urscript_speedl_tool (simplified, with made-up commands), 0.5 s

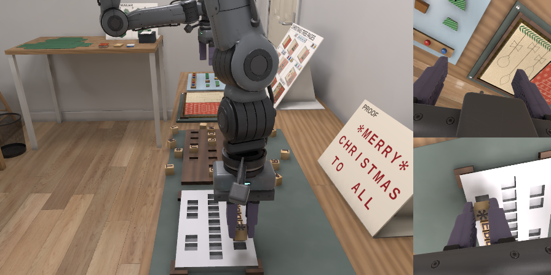R 56 397 466, 0 100 0, -100 0 -2, 21. L 0 318 1421, 0 100 0, 36 0 -93, 94. Base. Camera 465, 0 43 90, 100 1 0

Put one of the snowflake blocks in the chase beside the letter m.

right: speedl(in_tool([0.002, 0.002, 0.018, 0.00, 0.00, 0.00]), a=5)
right: rq_move(222)
left: speedl(in_tool([0.000, 0.000, 0.000, 0.00, 0.00, 0.00]), a=5)
left: rq_move(0)
set_base([0.000, 0.000, 0.000])
